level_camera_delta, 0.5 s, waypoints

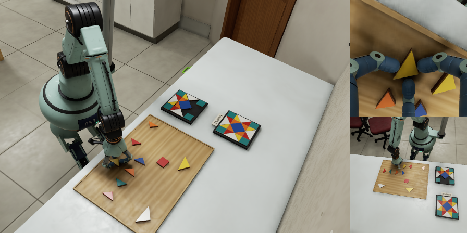R -165 1021 709, -1 100 0, 58 0 82, 27, tips 0 -22 132, 18 11 132, -19 11 132. Base. Camera 1036, 6 72 69, 100 -8 0

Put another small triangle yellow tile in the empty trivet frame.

R500503501500500500489t500505501i495497501m505497501 B500500500
